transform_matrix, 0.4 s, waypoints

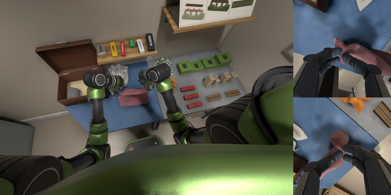R 455 -101 205, 7 0 -100, -74 -67 -5, 0, tips 0 -7 141, 12 10 145, -12 8 144. L 456 65 205, 6 -1 -100, 31 -95 2, 0, tips 0 8 141, 12 -9 144, -12 -10 144. Base. Camera 91 -14 869, 40 -10 -91, -24 -97 0
right matrix: 0.667 -0.742 0.066 0.455 -0.743 -0.669 -0.002 -0.101 0.046 -0.048 -0.998 0.205; gripper: 0.000; thumb: 0.000 -0.007 0.141; index: 0.012 0.010 0.145; middle: -0.012 0.008 0.144
left matrix: 0.950 0.305 0.063 0.456 0.306 -0.952 -0.006 0.065 0.058 0.025 -0.998 0.205; gripper: 0.000; thumb: 0.000 0.008 0.141; index: 0.012 -0.009 0.144; middle: -0.012 -0.010 0.144
base: 0.000 0.000 0.000

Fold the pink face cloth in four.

right matrix: 0.643 -0.761 0.079 0.485 -0.764 -0.645 0.000 -0.101 0.051 -0.060 -0.997 0.190; thumb: 0.000 0.011 0.132; index: 0.012 -0.007 0.136; middle: -0.012 -0.006 0.137
left matrix: 0.950 0.301 0.084 0.487 0.302 -0.953 -0.002 0.065 0.080 0.027 -0.996 0.190; thumb: 0.000 -0.010 0.131; index: 0.012 0.006 0.137; middle: -0.012 0.005 0.138
